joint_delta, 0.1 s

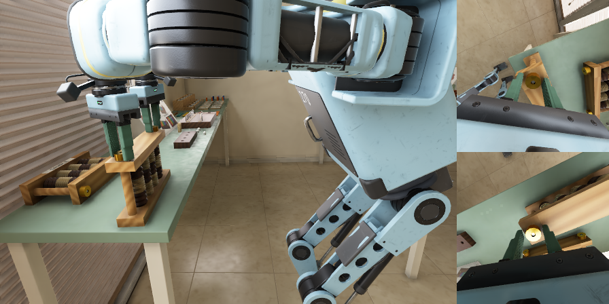R joints 119 10 -87 72 90 -95 -107, 566 -24 950, 0 -1 -100, 18 98 -1, 39. L joints 122 40 -91 92 -87 92 107, 554 221 949, 0 0 -100, 82 -57 0, 39. Torso joints 396. Base. Camera 301 716 1109, 5 -95 -32, -100 -4 -5

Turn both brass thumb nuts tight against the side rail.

R500499500499500500500500 L500499500499500501499500 B500500500
